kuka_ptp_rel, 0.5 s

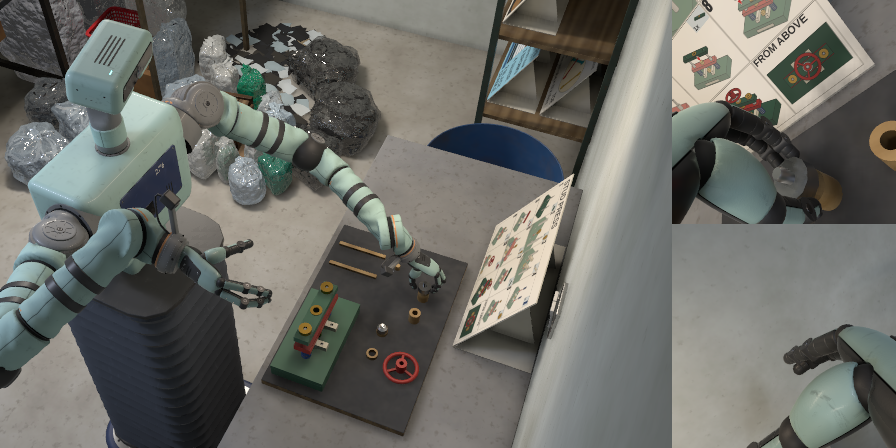R joints 82 88 -35 123 -136 82 -64, 464 -220 662, 65 71 -28, 71 -69 -9, 81, tips 13 -10 103, 18 89 104, 3 90 105. L joints 41 38 -43 66 44 -67 73, 592 304 69, 0 0 -100, -95 -32 0, 33, tips 13 -16 105, 20 -61 106, 5 -63 105. Torso joints 409. Base. Camera 892 -830 1608, -29 60 -75, 90 44 1

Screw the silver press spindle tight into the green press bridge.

L: GRIP(13.4)
L: SET_thumb({thumb_x -0.2, thumb_y -2.3, thumb_z -0.3})
L: SET_index({index_x -0.3, index_y 2.8, index_z -0.2})
L: SET_middle({middle_x 0.0, middle_y 6.9, middle_z 0.3})
